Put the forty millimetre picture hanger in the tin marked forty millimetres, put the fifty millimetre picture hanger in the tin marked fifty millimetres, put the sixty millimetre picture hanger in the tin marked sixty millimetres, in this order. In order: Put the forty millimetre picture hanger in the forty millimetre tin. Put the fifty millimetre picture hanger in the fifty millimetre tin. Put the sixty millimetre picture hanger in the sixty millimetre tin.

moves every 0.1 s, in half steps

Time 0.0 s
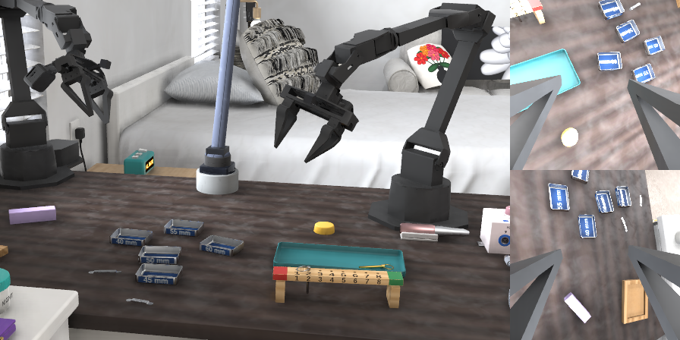C515 R427564578535582455477461411066 L519574554452582470422476558066

R501486497497500497500 L497490497499500503493
L487494494490502501500
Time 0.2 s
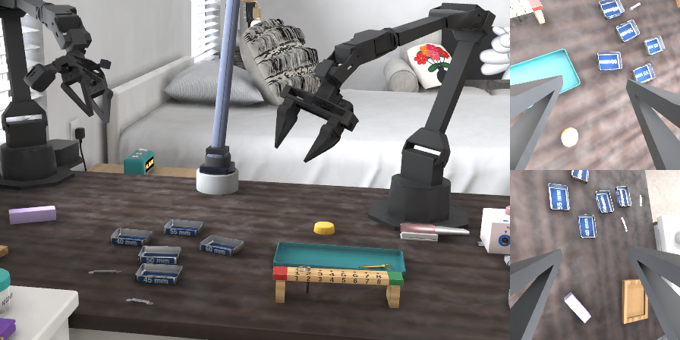C515 R427564578535582455477461411066 L519574554452582470422476558063

L471500491479506501488
L451508487468510500500
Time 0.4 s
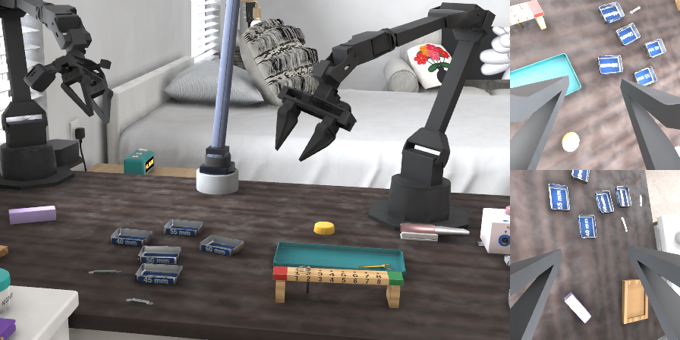C515 R427564578535582455477461411066 L517574552452581465422480560051

L440514487460516501493
L433518485458520502500
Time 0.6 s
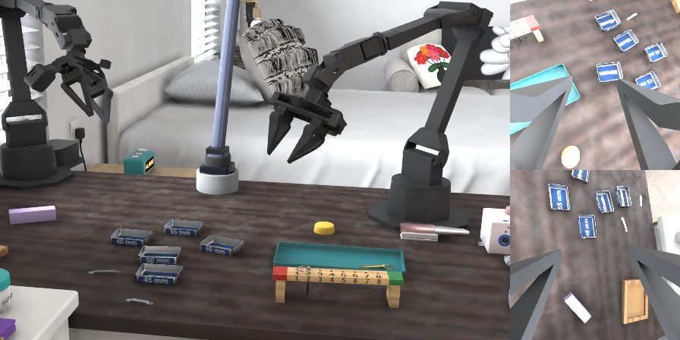C515 R427564578535582455477461411066 L513575551451577459424486564045

L430520482456522503493
L421520475458526506500
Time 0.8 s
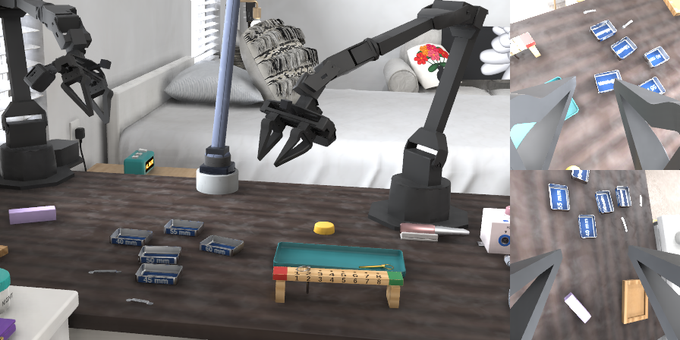C515 R427564578535582455477461411066 L509577550449573454427491568038

L411518470461530509493
L408516468466536512500
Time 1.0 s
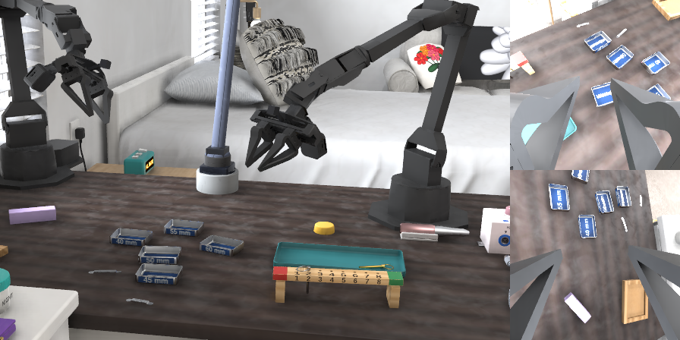C515 R427564578535582455477461411066 L501580547443566450433498574031

L411516470474536511500
L413512469479536512493
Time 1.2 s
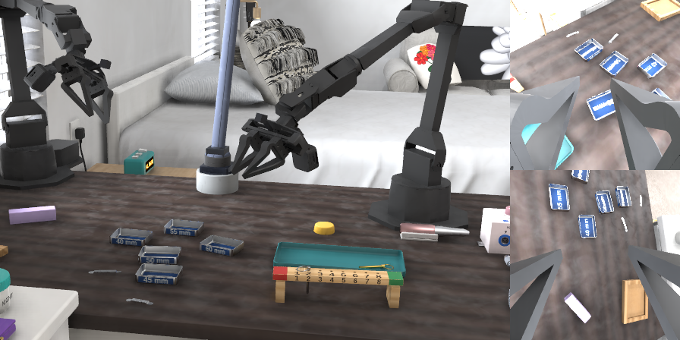C515 R427564578535582455477461411066 L494582545437561452440501580026

L409520470486540509500
L405526472494544506495
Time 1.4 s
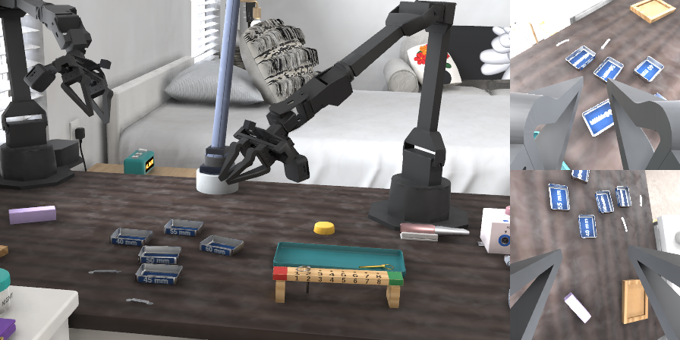C515 R427564578535582455477461411066 L488585543431559457449502586020

L412530473499544503500
L424528476504536499500
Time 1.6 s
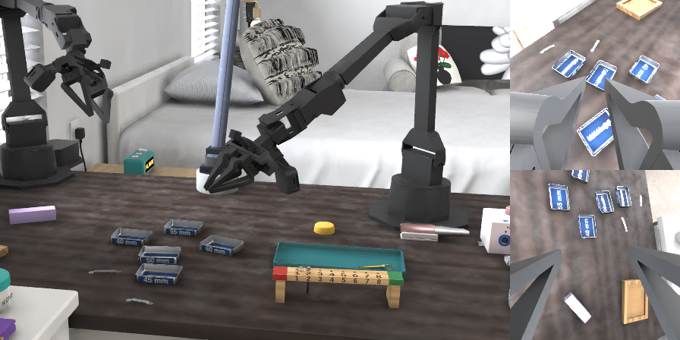C515 R427564578535582455477461411066 L483588542428559464457502590019

L433528479504534494500
L433532479500538489500
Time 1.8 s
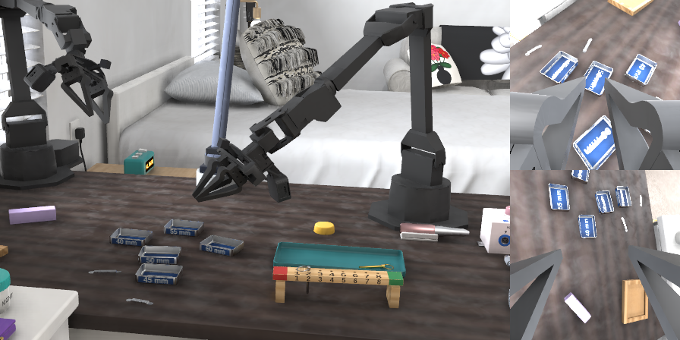C515 R427564578535582455477461411066 L476592540425561474466499594019

L429538478499542485500
L428542474502540480500
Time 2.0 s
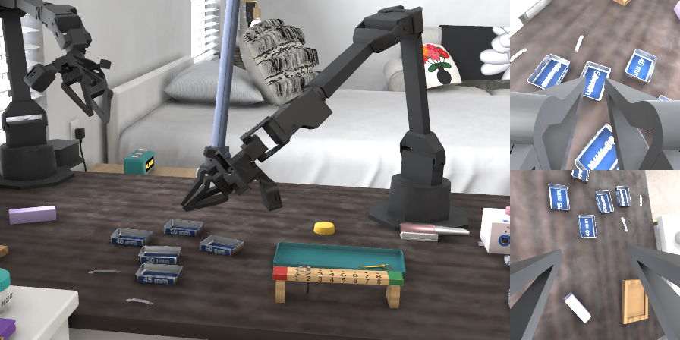C515 R427564578535582455477461411066 L472595539426564480474499597019

L429544474500536477500
L441542478498530477500
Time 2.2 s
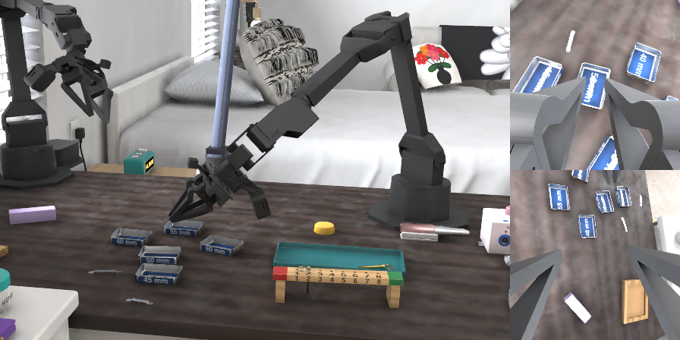C515 R427564578535582455477461411066 L466602537429570491486498599019

L454536484495524480500
L469520490496516489500
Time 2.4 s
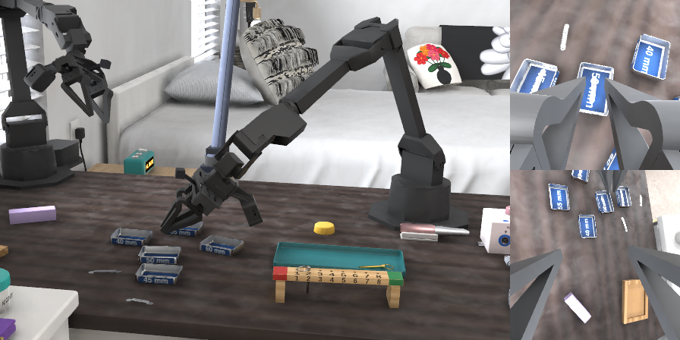C515 R427564578535582455477461411066 L463606536434575495492499600019

hold
hold
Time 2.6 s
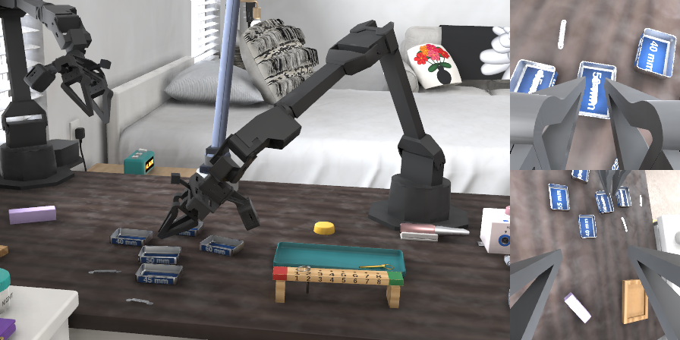C515 R427564578535582455477461411066 L462607536435576496494500600019

hold
L487496500497502499500
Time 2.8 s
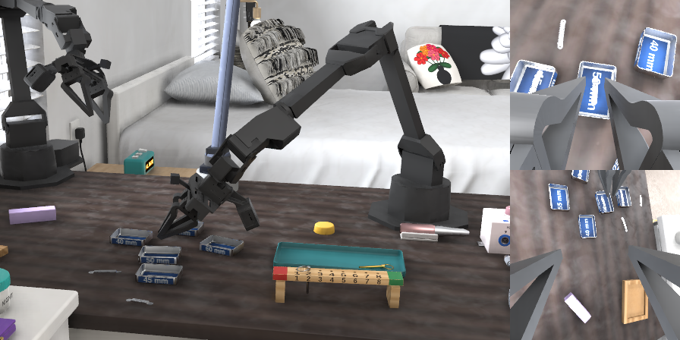C515 R427564578535582455477461411066 L462608536435576496494500600019

L485508501498504494500
L483518500498506494500
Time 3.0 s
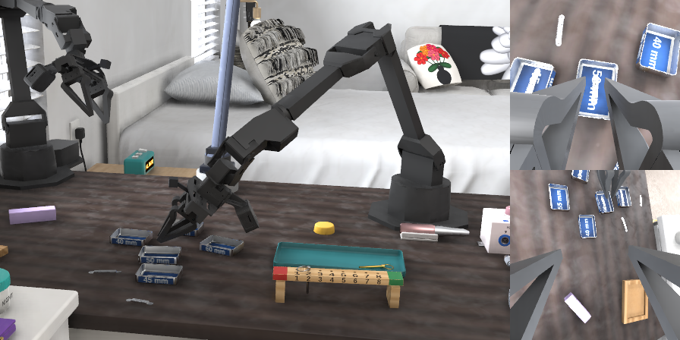C515 R427564578535582455477461411066 L462609536437577496494500600019

L483518500496506495500
L489520498
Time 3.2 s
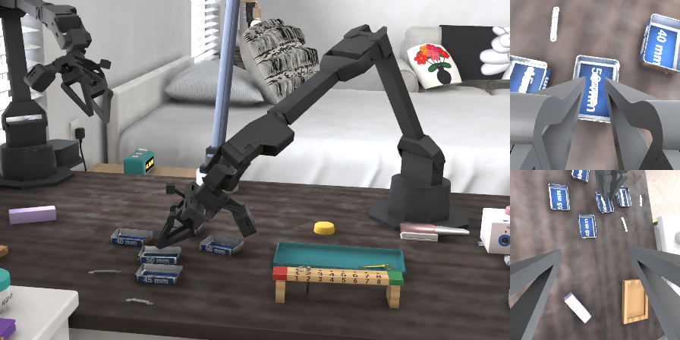C515 R427564578535582455477461411066 L462612536439579497496500600019

L491518499498500501500
L494516500499500503500
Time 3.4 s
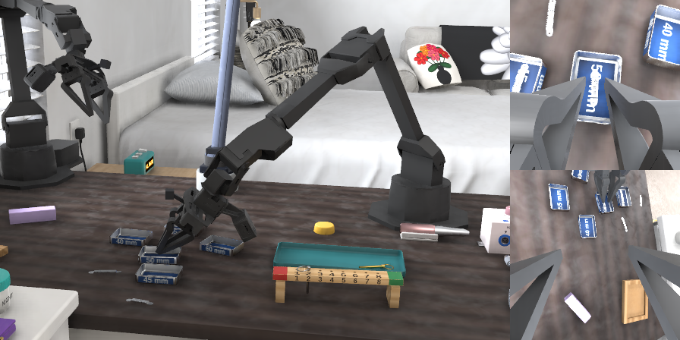C515 R427564578535582455477461411066 L461615536440580498497500600019

L494514502
L497510503
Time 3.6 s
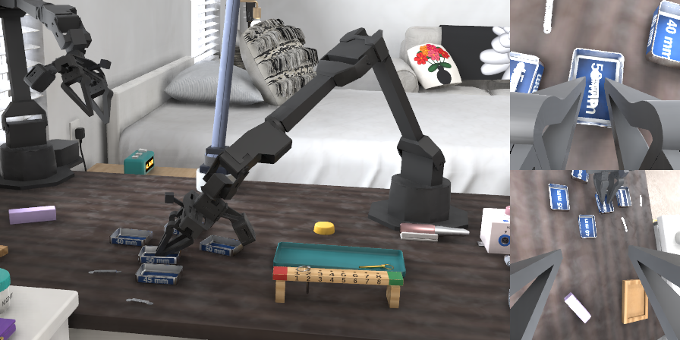C515 R427564578535582455477461411066 L461617536439579498497500600019

hold
hold
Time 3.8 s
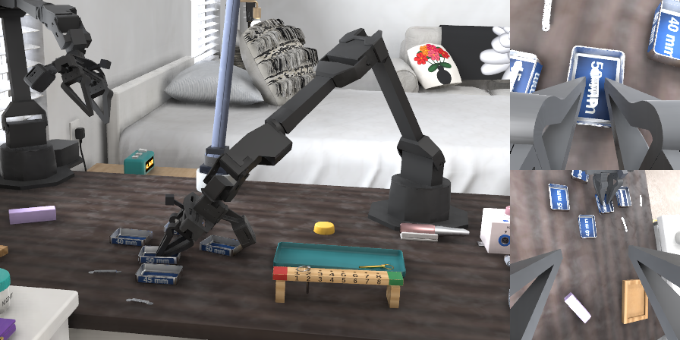C515 R427564578535582455477461411066 L461617536439579497497500600019

L496496501500500500481
hold
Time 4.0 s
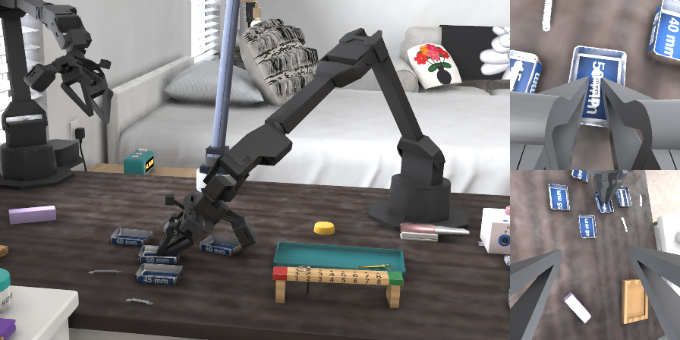C515 R427564578535582455477461411066 L461617536439579497496500600009

hold
hold
L496488501498502501500
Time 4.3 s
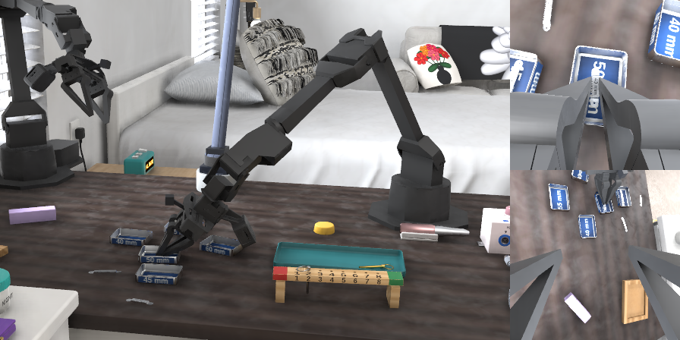C515 R427564578535582455477461411066 L461617536439579497496500600007

L491452499496502506500
L485412499495502510500
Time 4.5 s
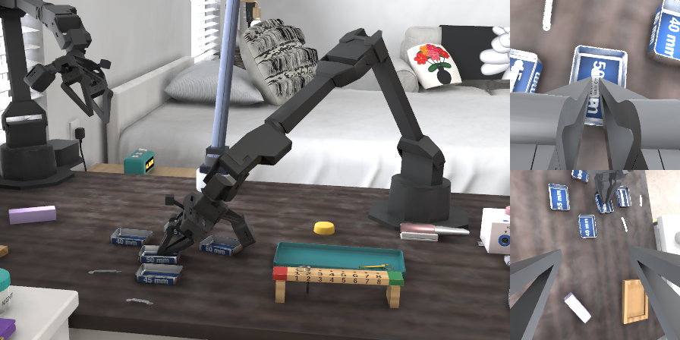C515 R427564578535582455477461411066 L461617536440580497496500600007

L477382514496506518500
L466362529494512525500
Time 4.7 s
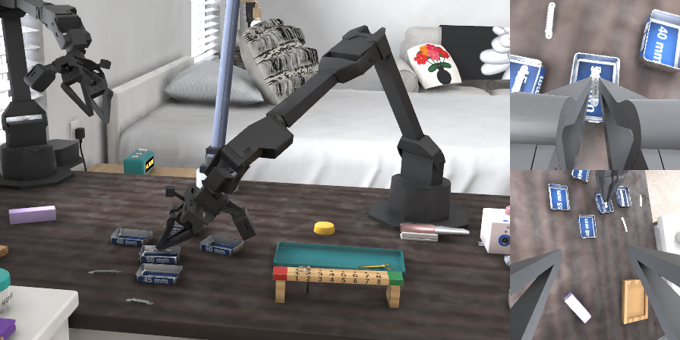C515 R427564578535582455477461411066 L461614537439579498497500600007

L441388557495520529500
L423430582497526529500
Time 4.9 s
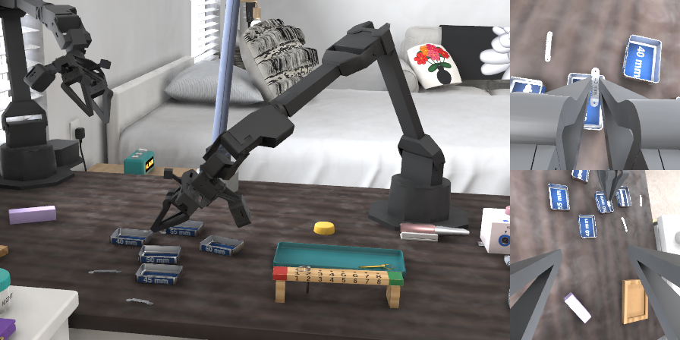C515 R427564578535582455477461411066 L459606540434575500501501600007

L414462598499528515500
L415486597501528502500
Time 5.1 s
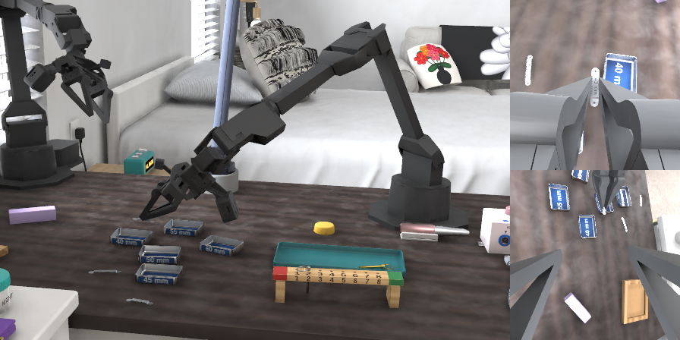C515 R427564578535582455477461411066 L451604549430571506511501599007

L435512576499522492500
L455524547497516491500
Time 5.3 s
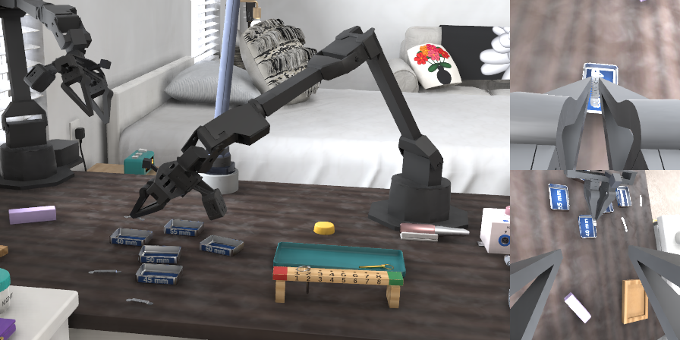C515 R427564578535582455477461411066 L446606556434574511517500599007

L473516520
hold
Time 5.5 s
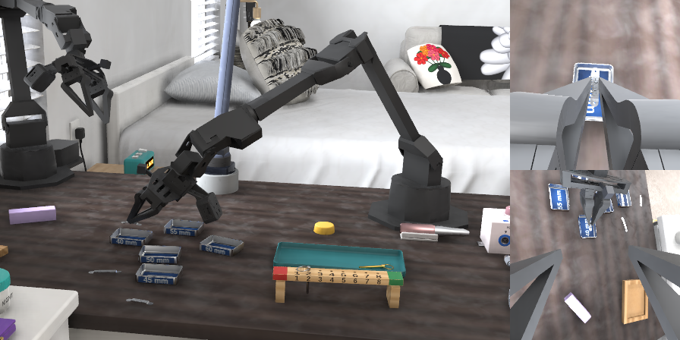C515 R427564578535582455477461411066 L445610558436576512519500598007

hold
hold
